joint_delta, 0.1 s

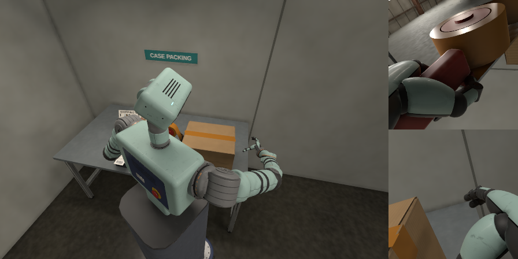R joints 55 30 -73 43 -12 34 130, 603 -70 312, -6 90 -44, 99 9 5, 81, tips 13 -31 89, 18 110 89, 3 110 91. L joints -18 35 13 71 -29 73 -14, 348 511 312, 98 12 -16, -20 62 -76, 0, tips 46 -43 86, 17 -36 73, 5 -29 66. Torso joints 447. Base. Camera -269 -385 1157, 57 51 -64, 67 -75 0

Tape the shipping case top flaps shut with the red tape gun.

R499503500508501493502500t500500500i500500501m500500499 L478530518500505505512500t475474478i498499469m502491474 B500500500
